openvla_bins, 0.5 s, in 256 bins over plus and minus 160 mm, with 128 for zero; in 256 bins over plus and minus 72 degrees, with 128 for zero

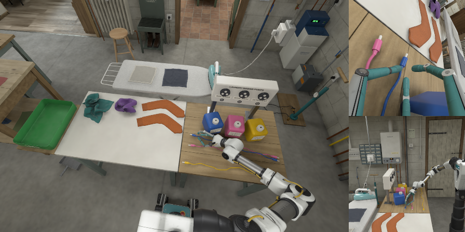R 188 143 1215, -61 -14 78, 35 -93 11, 24, tips 0 -20 199, 17 10 200, -16 7 199. Base. Camera 1147, -1 -53 -85

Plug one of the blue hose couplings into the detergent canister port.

119 135 145 128 128 128 40 128 128 128 128 128 128 127 129 129 128 128 128
